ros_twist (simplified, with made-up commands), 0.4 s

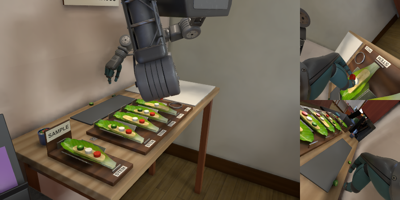R 496 -104 99, 18 3 -98, -14 99 1, 20, tips 15 22 124, 15 72 125, 6 43 74, -10 40 66. L 161 -92 96, 34 5 -94, -15 99 0, 8, tips 15 -30 124, 15 -62 126, 7 -44 68, -10 -41 60. Base. Camera -430 745 479, 57 -73 -37, -78 -62 2

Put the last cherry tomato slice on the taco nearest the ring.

right_twist: {linear: {x: 0.000, y: 0.000, z: 0.000}, angular: {x: 0.00, y: 0.00, z: 0.00}}
right_gripper: {position: 0.020}
right_thumb: {thumb_x: 0.000, thumb_y: 0.000, thumb_z: 0.000}
right_index: {index_x: 0.000, index_y: 0.000, index_z: 0.000}
right_middle: {middle_x: 0.000, middle_y: 0.000, middle_z: 0.000}
right_ring: {ring_x: 0.000, ring_y: 0.000, ring_z: 0.000}
left_twist: {linear: {x: -0.023, y: -0.015, z: 0.000}, angular: {x: 0.00, y: 0.00, z: 0.00}}
left_gripper: {position: 0.000}
left_thumb: {thumb_x: 0.000, thumb_y: 0.000, thumb_z: 0.000}
left_index: {index_x: 0.000, index_y: 0.000, index_z: 0.000}
left_middle: {middle_x: 0.000, middle_y: 0.000, middle_z: 0.000}
left_ring: {ring_x: 0.000, ring_y: 0.000, ring_z: 0.000}
cmd_vel: {linear: {x: 0.000, y: 0.000}, angular: {z: 0.000}}
